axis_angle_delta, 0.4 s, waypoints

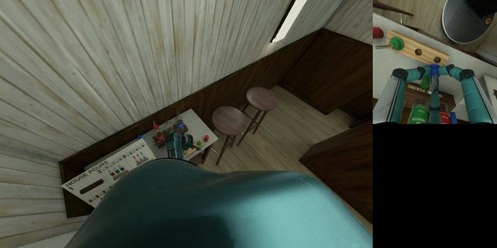R 371 -150 897, 1 -1 -100, -5 100 -1, 19, tips 0 -19 151, 15 9 150, -15 9 150. Base. Camera 92 -28 1715, 47 -22 -85, -41 -91 0

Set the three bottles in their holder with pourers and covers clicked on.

position: 6.0 -1.5 7.6; rotation: -0.44 -0.89 0.16 12.6; gripper: 0.5; thumb: 0.0 1.3 -0.6; index: -1.7 -1.1 -1.1; middle: 1.7 -1.1 -1.1
base: 0.0 0.0 0.0
